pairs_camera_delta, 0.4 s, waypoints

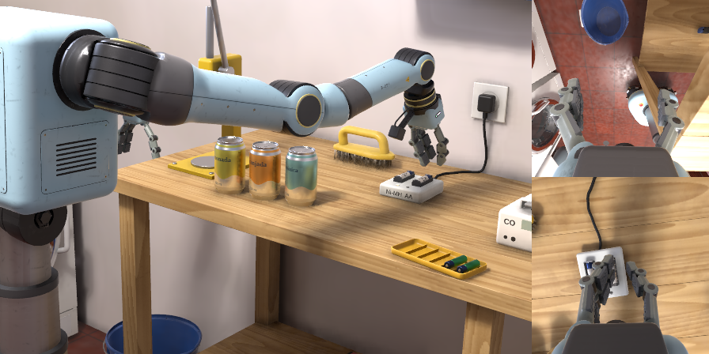R 357 -39 1875, 29 78 56, 73 20 -66, 20. L -321 -49 2246, -2 96 30, 77 20 -60, 104. Camera 595, 2 -96 -30

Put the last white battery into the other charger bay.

R: position x=-17 y=-36 z=-26 rotation rx=+0.1 ry=+0.0 rz=-0.1 grip=+39 | L: position x=+0 y=+0 z=+0
